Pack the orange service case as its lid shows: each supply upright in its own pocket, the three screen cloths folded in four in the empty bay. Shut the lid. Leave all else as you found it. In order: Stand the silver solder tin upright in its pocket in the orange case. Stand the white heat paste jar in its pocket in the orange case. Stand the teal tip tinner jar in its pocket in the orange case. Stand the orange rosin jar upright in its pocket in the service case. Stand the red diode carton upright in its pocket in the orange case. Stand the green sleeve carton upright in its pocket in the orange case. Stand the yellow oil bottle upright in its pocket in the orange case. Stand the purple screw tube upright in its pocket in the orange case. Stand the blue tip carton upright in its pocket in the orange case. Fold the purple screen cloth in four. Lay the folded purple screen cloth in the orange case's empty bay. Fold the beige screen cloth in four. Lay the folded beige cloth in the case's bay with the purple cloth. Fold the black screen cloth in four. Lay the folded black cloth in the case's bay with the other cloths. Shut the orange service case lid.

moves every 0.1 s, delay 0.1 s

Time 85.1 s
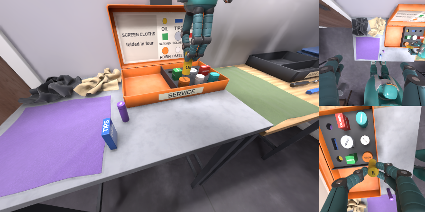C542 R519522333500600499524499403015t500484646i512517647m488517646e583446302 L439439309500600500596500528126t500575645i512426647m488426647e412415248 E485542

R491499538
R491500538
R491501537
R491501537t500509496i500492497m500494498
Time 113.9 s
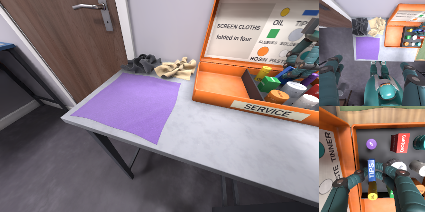C546 R603542326501600499471500404009t500486645i512513646m488513646e599464255 L497439332500600500594500466126t500575645i512426647m488426647e440415298 E524546

hold
hold
hold
hold
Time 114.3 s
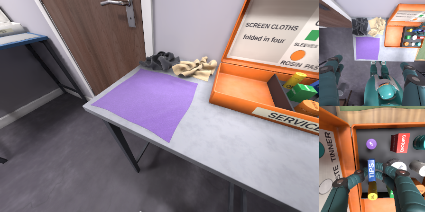C546 R616541309501600499457500410009t500486645i512513646m488513646e601464239 L513439330500600500588500453126t500575645i512426647m488426647e451415305 E528546

hold
E498499
E482498
E452495
E418492
E391490
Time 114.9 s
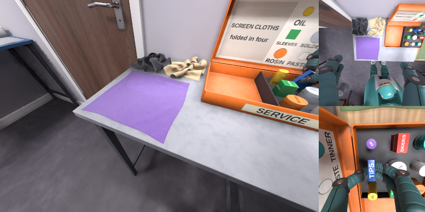C546 R610543317501600499465500406009t500486645i512513646m488513646e601465246 L505440330500600500592500460126t500575645i512426647m488426647e446416300 E519545

E379489
E385490
E408492
E443495
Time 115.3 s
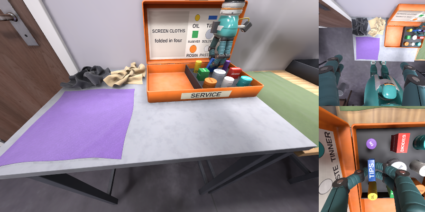C543 R552541360501600500513500401009t500486645i512513646m488513646e578463293 L454438321500600500600500508126t500575645i512426647m488426647e415414267 E491543

hold
hold
hold
hold
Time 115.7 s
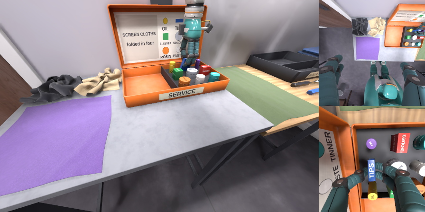C542 R528542367501600500533500405009t500486645i512513646m488513646e566464306 L439439310500600500596500528126t500575645i512426647m488426647e412415249 E485542

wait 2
R500499500499501500500
R502497500498502501500
R502497500
R502498500500500499500
